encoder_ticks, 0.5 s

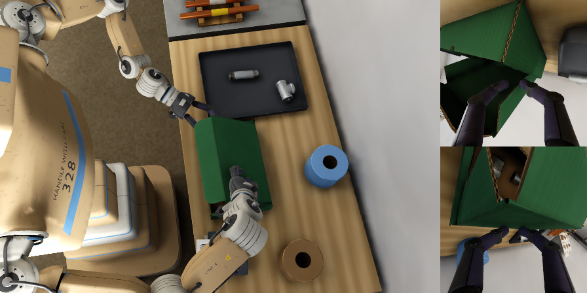R joints 72 21 -63 68 -70 -3 10, 512 -67 146, 17 58 -80, -51 74 43, 16, tips 0 -16 146, 0 16 146. L joints 54 45 -109 109 33 -25 -14, 458 117 95, 75 -58 -33, 48 81 -33, 19, tips 0 19 147, 0 -16 147. Torso joints 526. Base. Camera 393 -334 1181, 6 33 -94, 99 -15 1
2872,2281,1330,2826,1253,2009,2163,16,0,-16,146,0,16,146,2659,2563,805,3285,2426,1768,1891,19,0,19,147,0,-16,147,526,0,0,2048

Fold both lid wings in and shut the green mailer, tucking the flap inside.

2870,2282,1329,2823,1255,2010,2160,19,0,-19,147,0,16,146,2691,2725,762,3472,2408,1757,1866,16,0,17,145,0,-17,147,526,0,0,2048
